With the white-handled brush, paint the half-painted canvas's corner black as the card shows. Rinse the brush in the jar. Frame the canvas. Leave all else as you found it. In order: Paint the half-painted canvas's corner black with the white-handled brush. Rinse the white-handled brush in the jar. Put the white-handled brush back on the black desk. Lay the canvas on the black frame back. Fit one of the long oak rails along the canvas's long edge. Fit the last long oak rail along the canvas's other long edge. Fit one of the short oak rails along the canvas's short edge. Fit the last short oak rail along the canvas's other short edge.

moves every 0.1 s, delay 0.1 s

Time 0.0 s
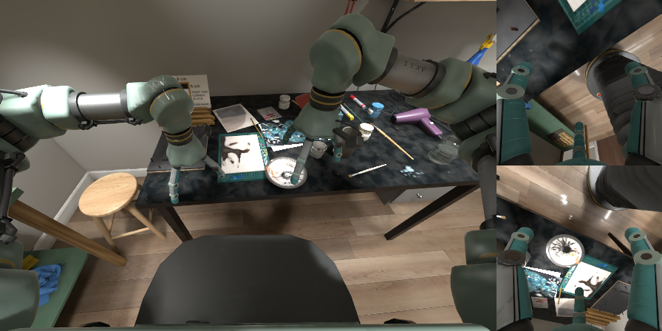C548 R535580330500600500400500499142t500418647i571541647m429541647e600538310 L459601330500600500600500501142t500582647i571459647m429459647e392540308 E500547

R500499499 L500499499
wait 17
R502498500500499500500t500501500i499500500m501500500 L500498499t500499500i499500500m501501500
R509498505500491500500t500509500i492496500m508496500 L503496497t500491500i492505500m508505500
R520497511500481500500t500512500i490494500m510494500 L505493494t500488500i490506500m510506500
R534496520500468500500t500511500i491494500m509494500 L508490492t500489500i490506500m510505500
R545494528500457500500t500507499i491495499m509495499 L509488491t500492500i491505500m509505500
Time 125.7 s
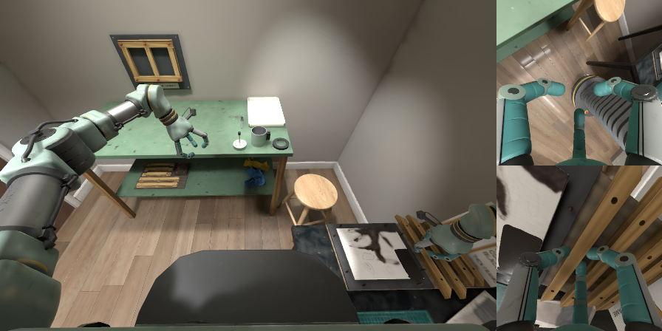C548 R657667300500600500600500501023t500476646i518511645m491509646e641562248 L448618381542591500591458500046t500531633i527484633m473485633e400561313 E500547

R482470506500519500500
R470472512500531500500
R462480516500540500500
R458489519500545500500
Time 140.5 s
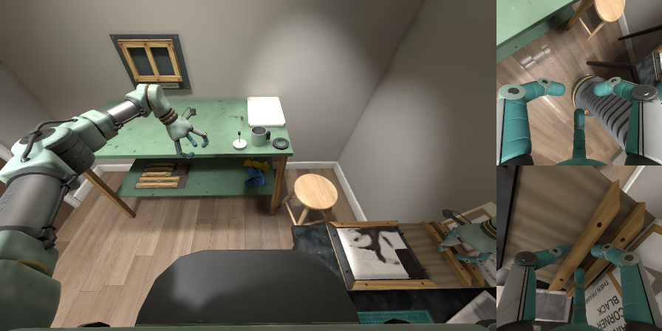C548 R678666300500600500600500501042t500471646i525515646m475515646e639568255 L448618381542591500591458500046t500531633i527484633m473485633e400561313 E500547

R499501498
hold
hold
hold
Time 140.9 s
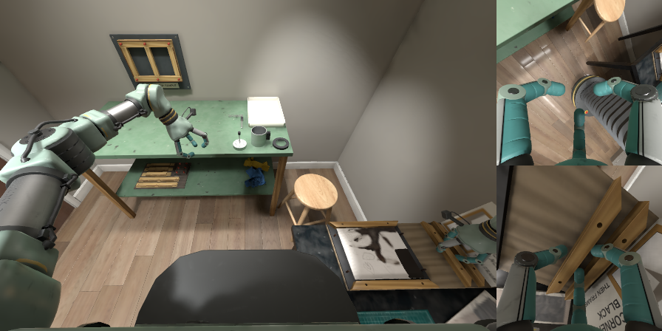C548 R679667300500600500600500501042t500471646i525515646m475514646e638569255 L448618381542591500591458500046t500531633i527484633m473485633e400561313 E500547

Rt500505500i497498500m504498500
hold
Rt500505500i497498500m504498500
Rt500505500i496498500m504497500
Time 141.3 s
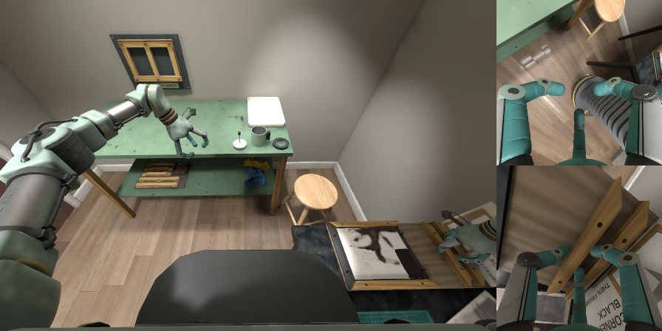C548 R679667300500600500600500501036t500475646i523514646m477513647e638569255 L448618381542591500591458500046t500531633i527484633m473485633e400561313 E500547

Rt500505500i496498500m504497500
Rt500499500i496498500m499500500
Ri496497500m499500500
Ri496496500
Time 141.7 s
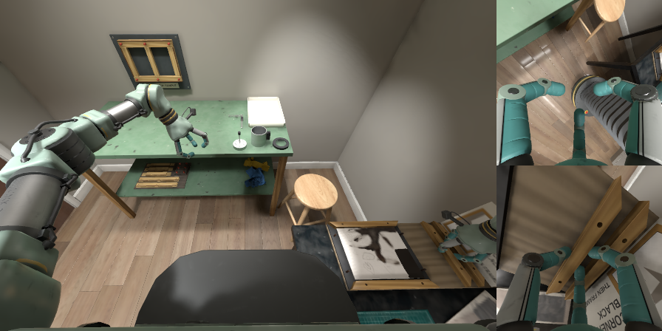C548 R679667300500600500600500501031t500477647i520513647m480513647e638569256 L448618381542591500591458500046t500531633i527484633m473485633e400561313 E500547

Ri496496500
Rt500502499i499498499m502499499
Rt500506498i496497497m506496497
Rt500507498i494496497m508495497
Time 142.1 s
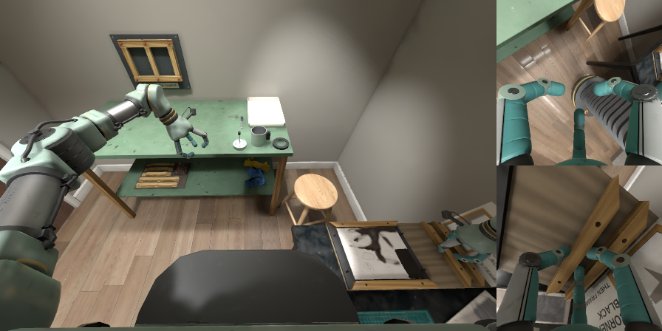C548 R679667300500600500600500501030t500475647i517511647m479512647e638569255 L448618381542591500591458500046t500531633i527484633m473485633e400561313 E500547

R499493499m506496498
R499485499t500506498i496495498m503497499
R490476500i498495498m501497499
R475471500i497496498m502497499
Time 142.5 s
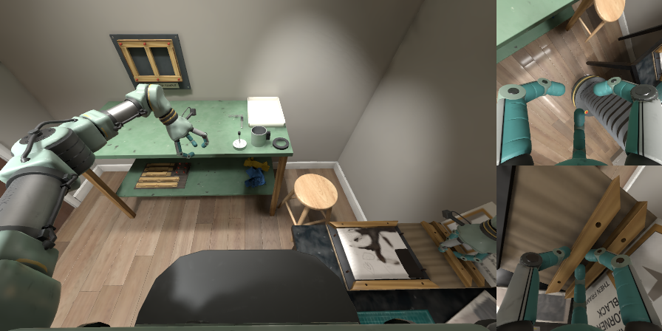C548 R678665300500600500600500501024t500476647i514510646m484511645e639568255 L448618381542591500591458500046t500531633i527484633m473485633e400561313 E500547

R456472501
R441480502
R432488503
R428494503
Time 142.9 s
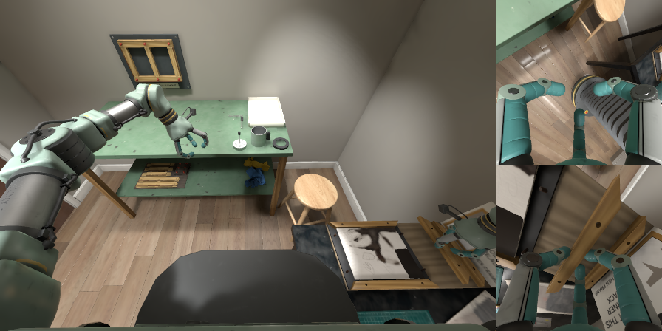C548 R666657301501600500600499501024t500476647i514510645m484511645e642560246 L448618381542591500591458500046t500531633i527484633m473485633e400561313 E500547

R427496503
R427497503
R427498503
R427498502
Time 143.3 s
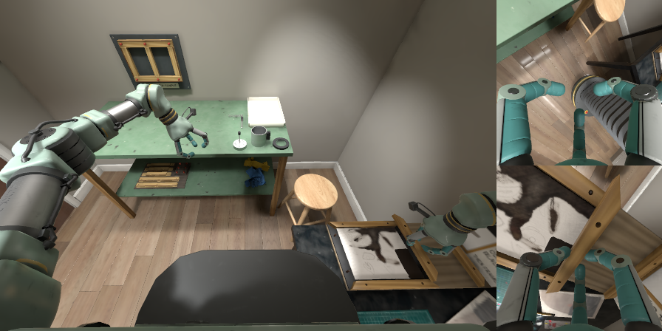C548 R641656302501600500600499502024t500476647i514510645m484511645e642558243 L448618381542591500591458500046t500531633i527484633m473485633e400561313 E500547

R427499502
R427501503
R427503503e492516534
R428504503500500501500e489518539
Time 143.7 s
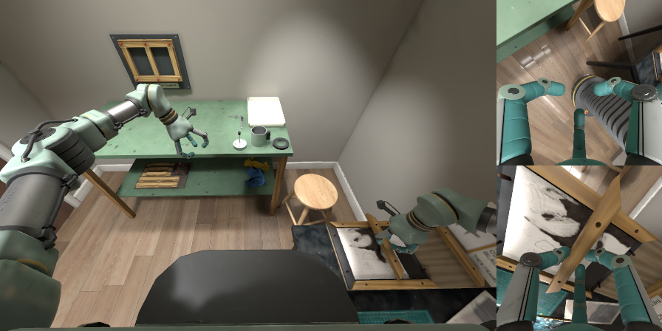C548 R615656304501600500600499502024t500476647i514510645m484511645e641561248 L448618381542591500591458500046t500531633i527484633m473485633e400561314 E500547

R435504503
R447503501
R464502500
R481500499
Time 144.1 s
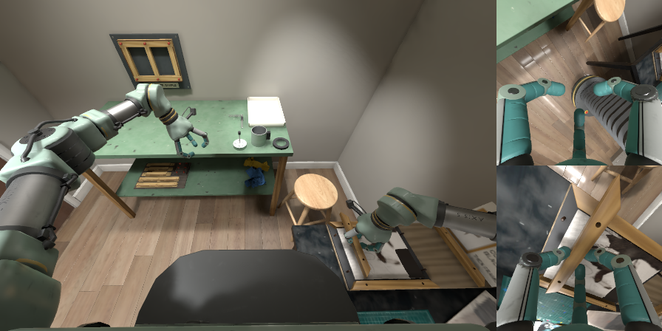C548 R592658305500600500600500502024t500476647i514510645m484511645e638567261 L448618381542591500591458500046t500531633i527484633m473485633e400561313 E500547

hold
hold
hold
hold
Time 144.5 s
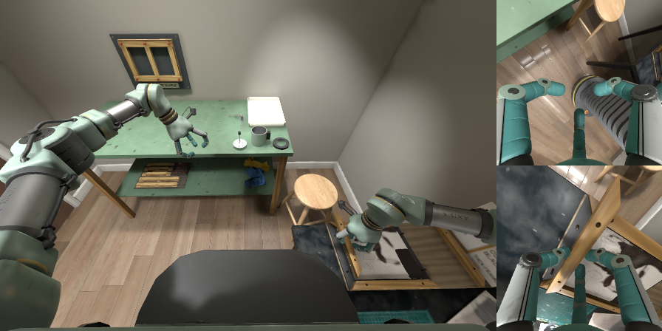C548 R587658305500600500600500502024t500476647i514510645m484511645e636569264 L448618381542591500591458500046t500531633i527484633m473485633e400561313 E500547

hold
hold
R500499499
hold
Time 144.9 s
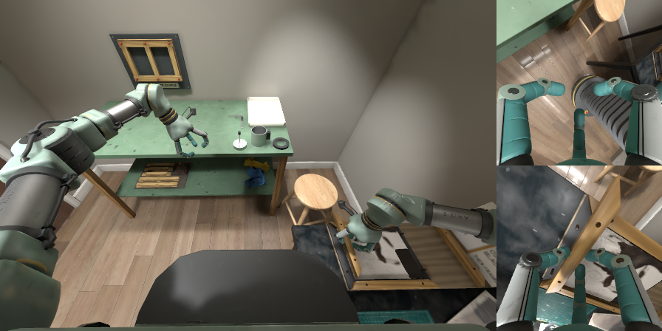C548 R587658305500600500600500502024t500476647i514510645m484511645e636569264 L448618381542591500591458500046t500531633i527484633m473485633e400561313 E500547

hold
R497498495
R494499490500500501500
R490499484499500502500
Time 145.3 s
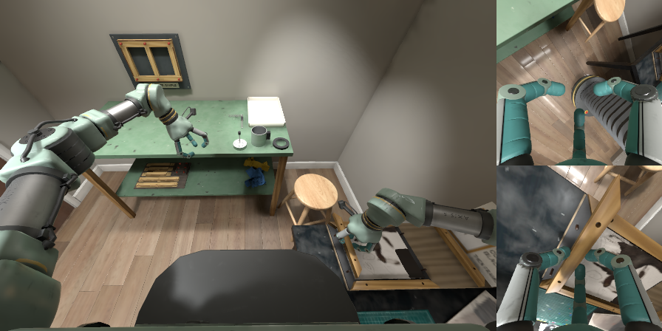C548 R587658305500600500600500502024t500476647i514510645m484511645e636569264 L448618381542591500591458500046t500531633i527484633m473485633e400561313 E500547

R487500481498500502500
R490502484
R494504491
R498505497
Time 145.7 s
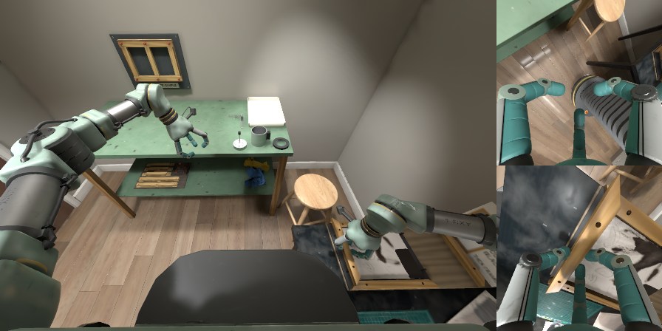C548 R584659299498600498600502502024t500476647i514510645m484511645e637569263 L448618381542591500591458500046t500531633i527484633m473485633e400561313 E500547

R499506499
R500507499
R499507499
R499507499
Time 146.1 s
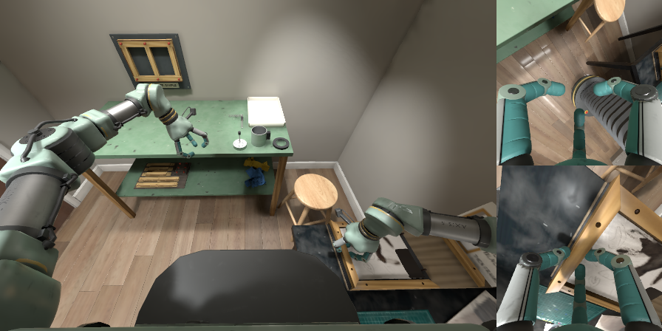C548 R583661299498600498600502501024t500476647i514510645m484511645e636571263 L448618381542591500591458500046t500531633i527484633m473485633e400561313 E500547

R499507499
hold
hold
hold
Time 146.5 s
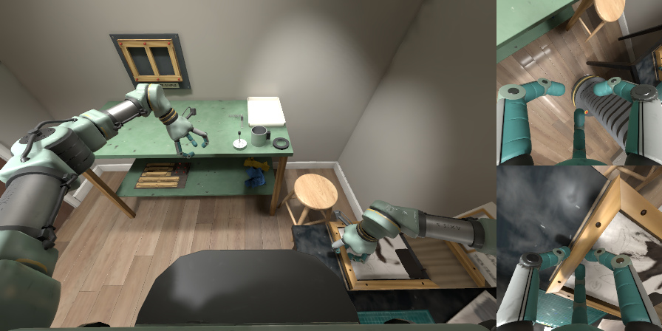C548 R583664299498600498600502502023t500476647i514510645m485511645e636572264 L448618381542591500591458500046t500531633i527484633m473485633e400561313 E500547

hold
Rt500505498i499497499m501498499
R500497499t500501499i504500500m497500500
R500491499t500496500i509503501m492503501
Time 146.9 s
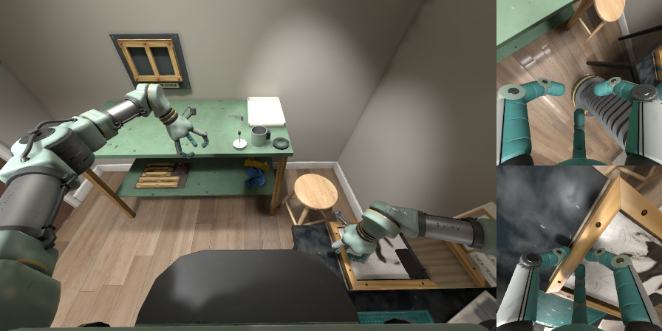C548 R583664298498600498600502502024t500476647i514510645m485511645e636572264 L448618381542591500591458500046t500531633i527484633m473485633e400561313 E500547

R502483499t500495500i511504501m491504501
R512474500t500495500i510503501m492503501
R526469500t500498500i505502501m496502501
R546471500
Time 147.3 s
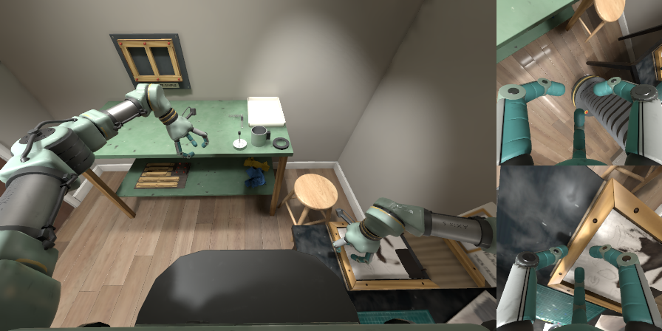C548 R585660299498600498600502502040t500471647i524514646m476514646e637570262 L448618381542591500591458500046t500531633i527484633m473485633e400561313 E500547

R562477501
R571482501i499500500
R574483501
R574483501
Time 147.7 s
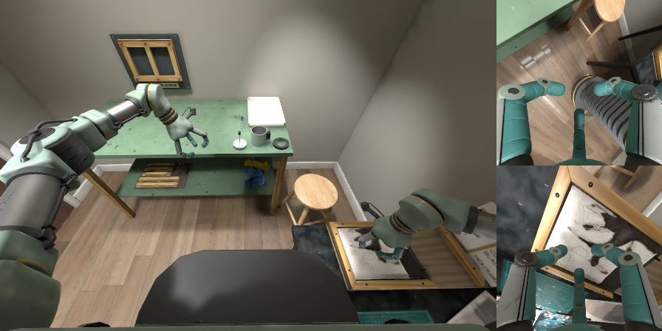C548 R604651299498600498600502502043t500471647i526515647m474515647e642560248 L448618381542591500591458500046t500531633i527484633m473485633e400561313 E500547

R574483501
R573483502
R573483501
R574483501
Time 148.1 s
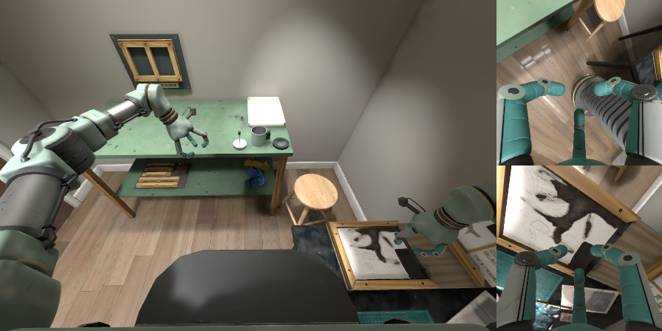C548 R631646300497600498600503501042t500471647i525515647m474515647e643554239 L448618381542591500591458500046t500531633i527484633m473485633e400561314 E500547

R574483501
R573483501501500499500
R573483501501500498500
R572483501
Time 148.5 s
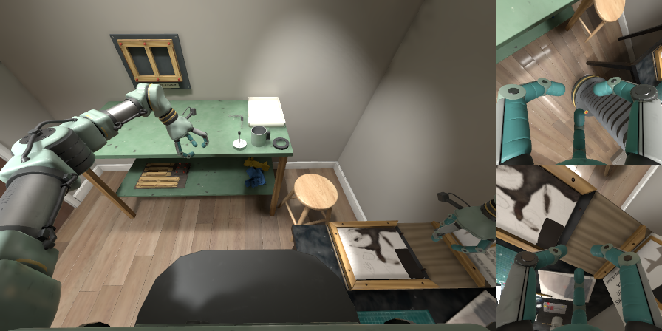C548 R657640301497600498600503501042t500471647i525515647m474515647e643554238 L448618381542591500591458500046t500531633i527484633m473485633e400561314 E500547

R570483501501500498500
R559485500501500498500
R546488500e493508536
R527493500
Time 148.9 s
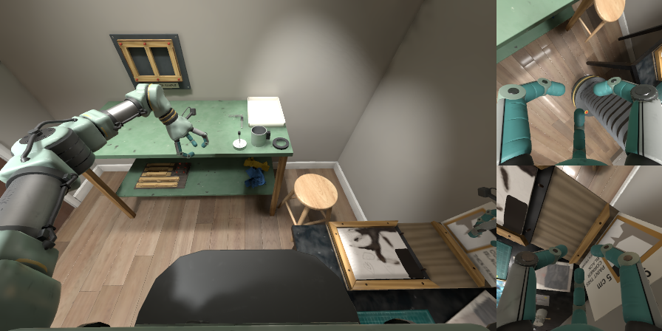C548 R682635301498600500600502501042t500471647i525515647m474515647e642557247 L448618381542591500591458500046t500531633i527484633m473485633e400561313 E500547

R513495500
hold
hold
hold
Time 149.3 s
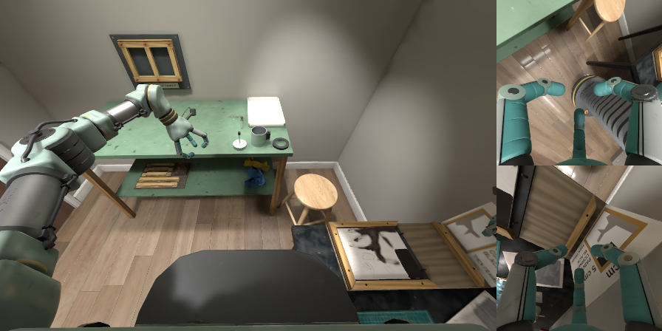C548 R690634301499600500600501501042t500471647i525515647m474515647e640559253 L448618381542591500591458500046t500531633i527484633m473485633e400561313 E500547

hold
hold
R498498499
hold
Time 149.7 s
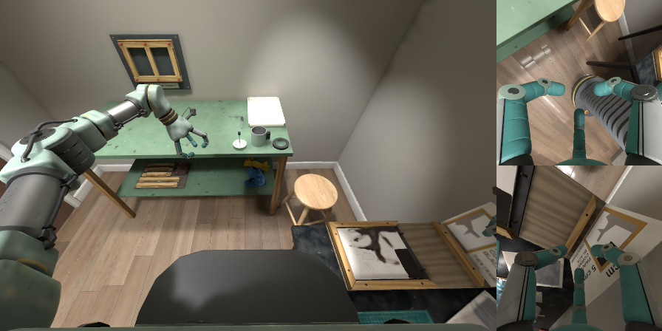C548 R690634301500600500600500501042t500471647i525515647m474515647e640559253 L448618381542591500591458500046t500531633i527484633m473485633e400561313 E500547

R498497498
hold
hold
R498498499
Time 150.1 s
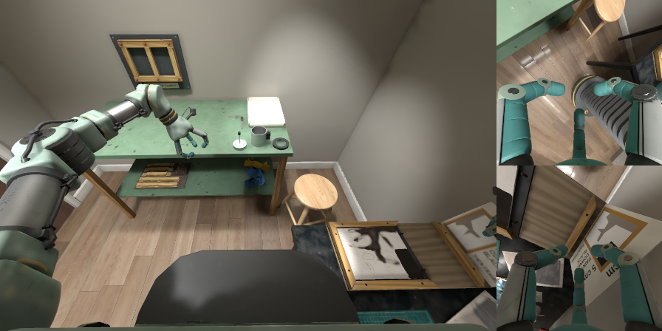C548 R690634301500600500600500501042t500471647i525515647m474515647e640558253 L448618381542591500591458500046t500531633i527484633m473485633e400561313 E500547

hold
R498500499 L499500498
R498505499e500508502 L499506498e504508502
R498513499e500517502 L499514498e504516501
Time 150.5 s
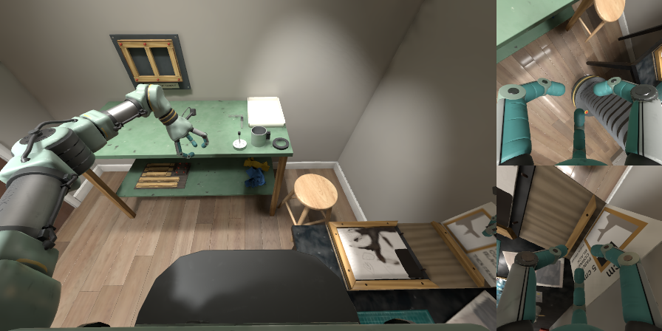C548 R690634301500600500600500501042t500471647i525515647m474515647e640558253 L448618381542591500591458500046t500531633i527484633m473485633e400561313 E500547

R499522499e499526502 L499524498e504526502
R499528499e499531504 L499529499e504530502
R499533499e499532505 L499533499e505532502
R498531499e499531504 L500531499e504531502
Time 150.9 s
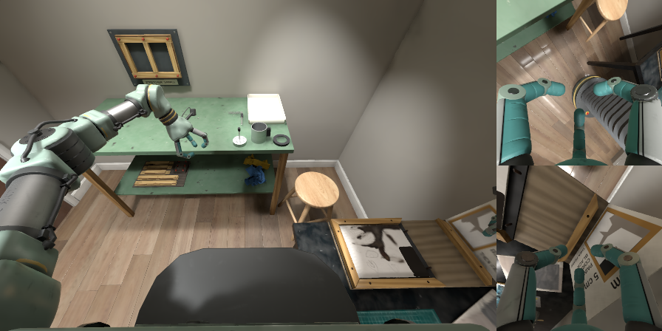C548 R690634301500600500600500501042t500471647i525515647m474515647e641558253 L448618381542591500591458500046t500531633i527484633m473485633e400561313 E500547

R499527499e499529503 L499527499e504529502
R499524498e499528502 L499525499e504528502
R499523498e499528502 L499523498e503527502
R499518498e500526501 L499518498e503523502
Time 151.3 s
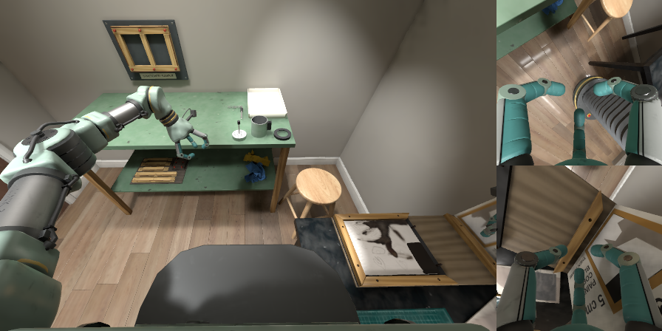C548 R689635301500600500600500501042t500471647i525515647m474515647e640558253 L448620381542591500591458500046t500531633i527484633m473485633e400562313 E500547

R499510499 L499510498
L499503499
hold
R498499499
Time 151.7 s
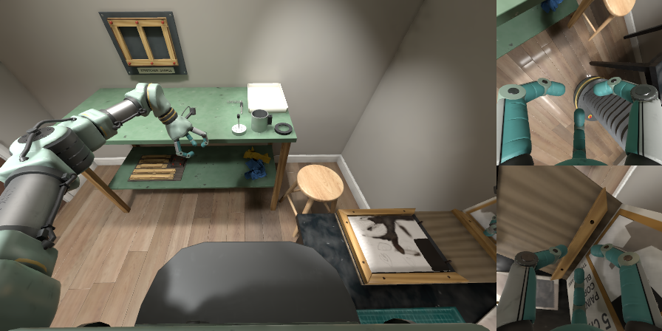C548 R690633301500600500600500501042t500471647i525515647m474515647e641558253 L448617381542591500591458500046t500531633i527484633m473485633e400561313 E500547

hold
hold
R498504498501500497500
R497509496501500496500
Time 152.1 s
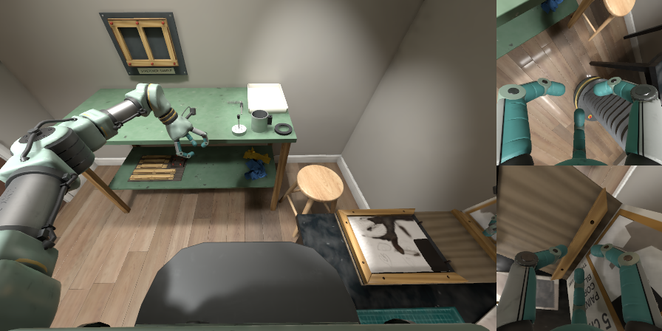C548 R689633301500600500600500501042t500471647i525515647m474515647e641558253 L448618381542591500591458500046t500531633i527484633m473485633e400561314 E500547

R496514495501500495500
R495516495
R496515497500500498500
R497511498
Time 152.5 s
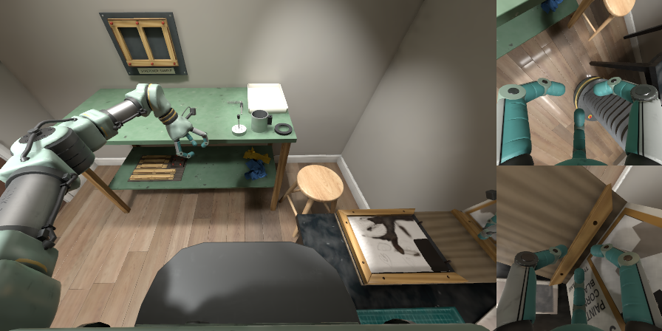C548 R689638300505600501600495501042t500471647i525515647m474515647e641558249 L448618381542591500591458500046t500531633i527484633m473485633e400561314 E500547

R496505499500499502500
R496501499500499505500
R497502499m500499500
R499505499
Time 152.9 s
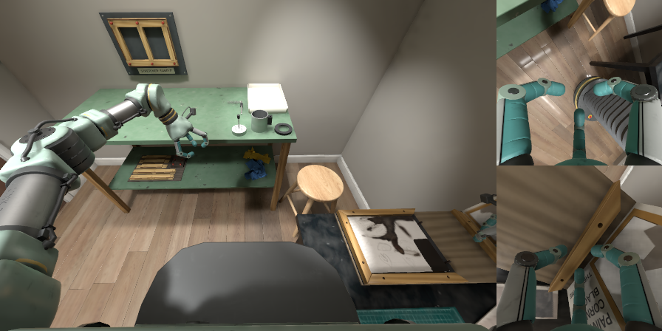C548 R688641300503600500600497502043t500471647i525515647m475515647e641559250 L448618381542591500591458500046t500531633i527484633m473485633e400561314 E500547

R500505499
hold
hold
hold
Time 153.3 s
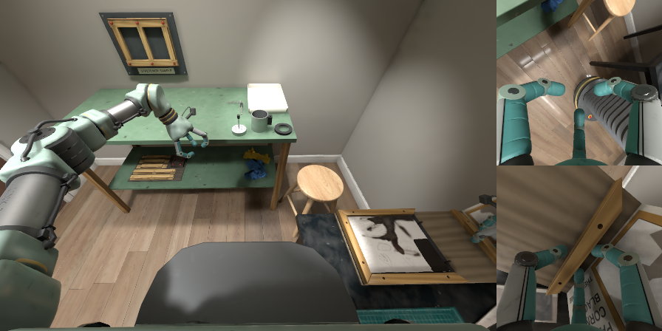C548 R688643300500600500600500502042t500471647i525515647m474514647e640561252 L448618381542591500591458500046t500531633i527484633m473485633e400561313 E500547

Rt500504500i496497500m504498500
Rt500505500i495497500m505498500
Rt500505500i495497500m505497500
Rt500505500i495497500m505497500
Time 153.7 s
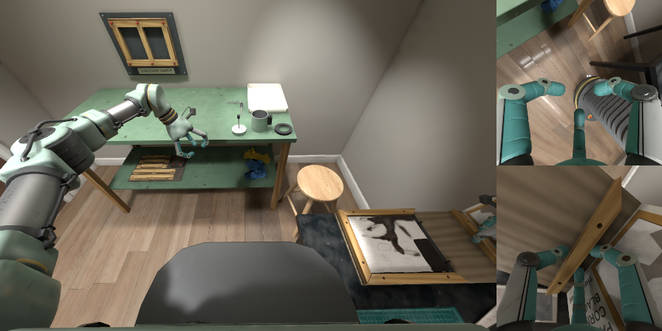C548 R688643300501600500600499502036t500474647i522513647m477513647e640561252 L448618381542591500591458500046t500531633i527484633m473485633e400561314 E500547

Rt500505500i495497500m505497500
Rt500500499i499499500m505497500
Rt500500499m506496499
Ri501499499m506495499
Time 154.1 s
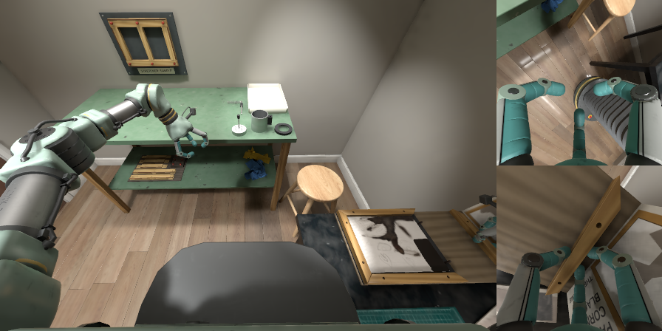C548 R688643300501600500600499502029t500476647i519512648m482512648e641561252 L448618381542591500591458500046t500531633i527484633m473485633e400561314 E500547

Rt500505499i495496498m503497498
Rt500509497i491494496m505496496
R498497499m504496497
R499489499i495495498
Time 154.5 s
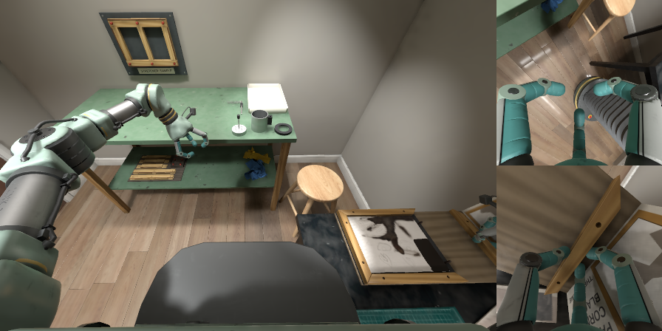C548 R688643300501600500600499502024t500476647i516510646m485510646e640561252 L448618381542591500591458500046t500531633i527484633m473485633e400561314 E500547

R498479499500503500500t500507498i496496498m504495498
R491472498500515500500
R483471496500529500500 L499499498
R477478495501540500500
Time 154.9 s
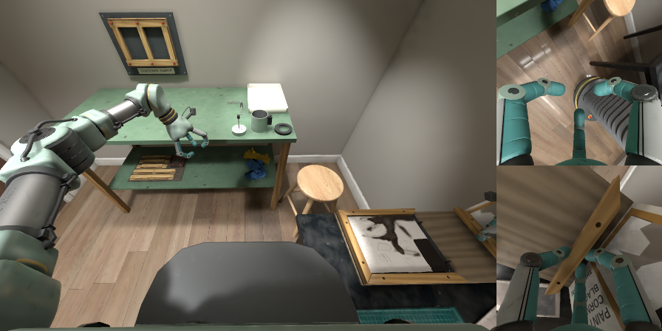C548 R687638300500600500600500497022t500476647i513510646m487510646e641558250 L448618381542591500591458500046t500531633i527484633m473485633e400561313 E500547

R474486494501546500500
R473493495501548501500
R473496495500549501500
R473497495500549501500
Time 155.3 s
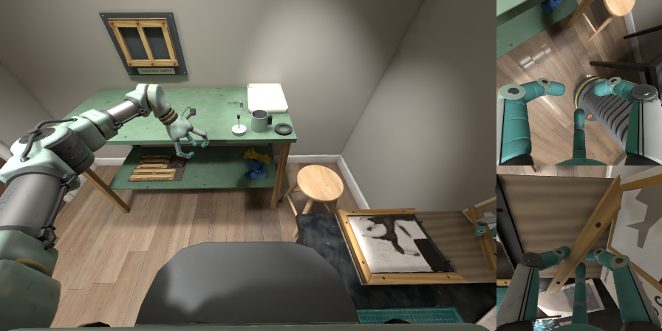C548 R679632299501600501585500447021t500476647i513510645m487510646e643554240 L448618381542591500591458500046t500531633i527484633m473485633e400561314 E500547

R473497494500550500500
R473496494500550500500
R473497494500550501500i498495498
R473497495501549501500
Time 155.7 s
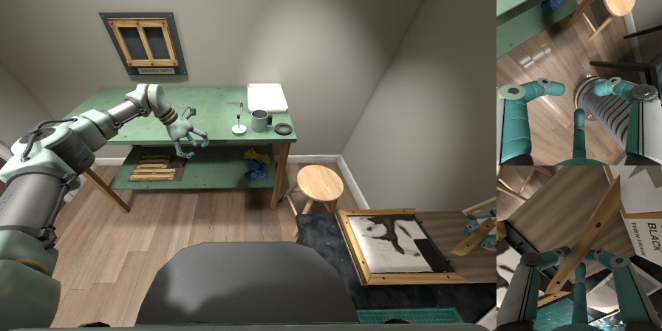C548 R670632297501600500539500408021t500476647i513510645m487510646e643552234 L448618381542591500591458500046t500531633i527484633m473485633e400561314 E500547

R473498495500549500500
R473499495500549500500
R473500494500550500500
R473501494500550501500e500502493 Le503500501
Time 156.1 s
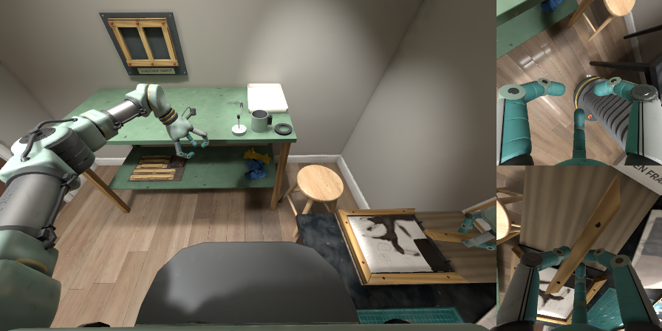C548 R660632296501600500480500402021t500476647i513510645m487510646e643550230 L448618381542591500591458500046t500531633i527484633m473485633e400561314 E500547

R474501494500550501500
R474501495500550500500
R473502495500550500500
R473502495500549500500
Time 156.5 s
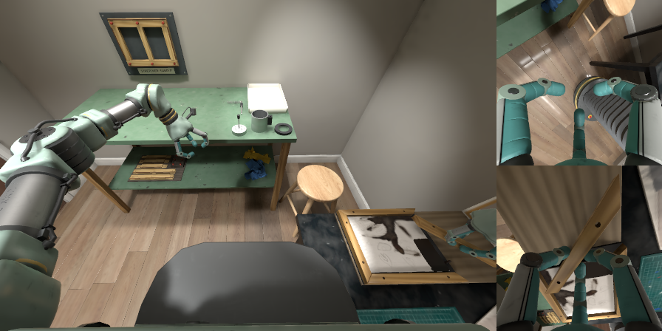C548 R651632294500600500428500431021t500476647i513510645m487510646e643550227 L448618381542591500591458500046t500531633i527484633m473485633e400561314 E500547

R474502495500548500500
R478502495500541500500
R483501496500532500500
R490500497501519501500
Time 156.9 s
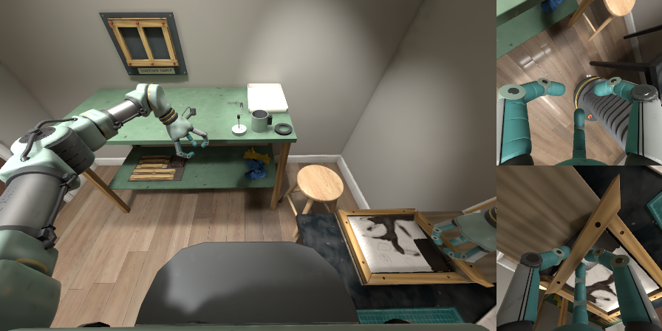C548 R642634293501600500402501482021t500476647i513510645m487510646e643550226 L448618381542591500591458500046t500531633i527484633m473485633e400561314 E500547

hold
R498498499
R499498500500500500500
hold
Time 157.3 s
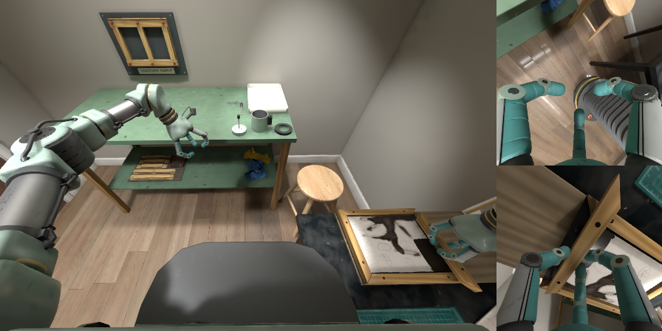C548 R640634292500600501400500498021t500476647i513510645m487510646e643550226 L448618381542591500591458500046t500531633i527484633m473485633e400561314 E500547

hold
R501498503500500499500
R504498508500500498500
R508498515500500497500
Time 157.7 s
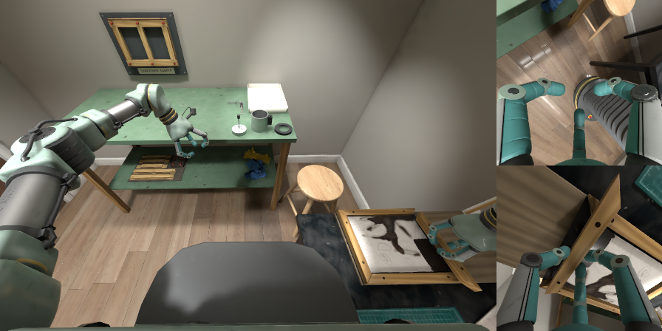C548 R640634293500600500400500498021t500476647i513510645m487510646e643550226 L448618381542591500591458500046t500531633i527484633m473485633e400561314 E500547

R511499519500500496500
R508502515
R504504507
R501504501
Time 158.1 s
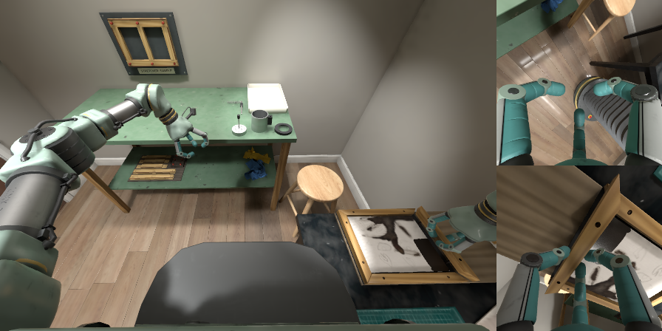C548 R644635298504600500400504498021t500476647i513510645m487510646e643551231 L448618381542591500591458500046t500531633i527484633m473485633e400561314 E500547

R500504499
R499506499
R499507499
R499507499
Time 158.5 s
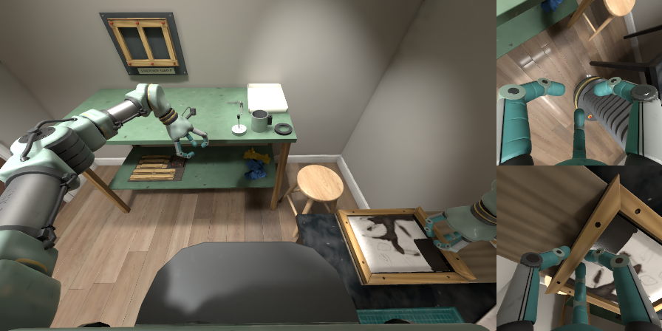C548 R644637299504600500400504498021t500476647i513510645m487510646e643552233 L448618381542591500591458500046t500531633i527484633m473485633e400561314 E500547

R499505499
R499503499
hold
hold
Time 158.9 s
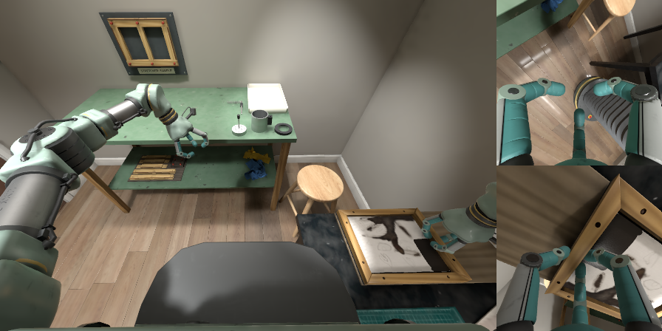C548 R644640299504600500400504498021t500476647i513510645m487510646e643552233 L448618381542591500591458500046t500531633i527484633m473485633e400561314 E500547

hold
Rt500506498i498497499m502497499
R499496499t500502499i499499499m501499499
R499491499t500499500i501500500m499500500
